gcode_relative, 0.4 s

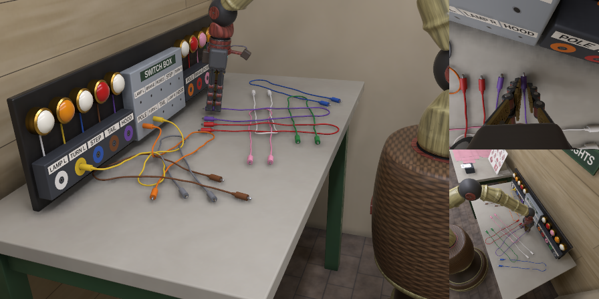R 701 -150 834, 14 4 -99, 32 -95 1, 13. Base. Camera 127 1161 1331, 35 -84 -42, -93 -37 -4

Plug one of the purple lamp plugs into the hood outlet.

G91 G1 X33.0 Y28.2 Z42.2 A0.4 B0.1 C-15.8 S7.3
